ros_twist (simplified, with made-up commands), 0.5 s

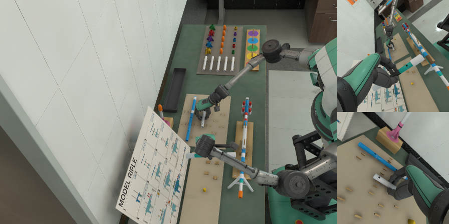R 625 -233 780, 0 1 -100, 100 -8 0, 12, tips 16 32 124, 24 59 125, 7 58 125, -10 43 56, -22 42 51. L 573 216 1077, 0 1 -100, -1 100 1, 11, tips 15 -31 124, 23 -58 125, 6 -57 126, -9 -40 61, -20 -38 57. Base. Camera 540 981 2188, 15 -66 -74, -99 -9 -12

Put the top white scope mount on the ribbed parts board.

right_twist: {linear: {x: -0.011, y: 0.015, z: 0.066}, angular: {x: 0.00, y: 0.00, z: 0.00}}
right_gripper: {position: 0.024}
right_thumb: {thumb_x: 0.000, thumb_y: -0.020, thumb_z: 0.001}
right_index: {index_x: 0.000, index_y: 0.019, index_z: 0.001}
right_middle: {middle_x: 0.000, middle_y: 0.021, middle_z: 0.002}
right_ring: {ring_x: 0.000, ring_y: -0.001, ring_z: 0.002}
right_little: {little_x: 0.000, little_y: 0.000, little_z: 0.000}
left_twist: {linear: {x: 0.000, y: 0.000, z: 0.000}, angular: {x: 0.00, y: 0.00, z: 0.00}}
left_gripper: {position: 0.000}
left_thumb: {thumb_x: 0.000, thumb_y: 0.000, thumb_z: 0.000}
left_index: {index_x: 0.000, index_y: 0.000, index_z: 0.000}
left_middle: {middle_x: 0.000, middle_y: 0.000, middle_z: 0.000}
left_ring: {ring_x: 0.000, ring_y: 0.000, ring_z: 0.000}
left_little: {little_x: 0.000, little_y: 0.000, little_z: 0.000}
cmd_vel: {linear: {x: 0.000, y: 0.000}, angular: {z: 0.000}}
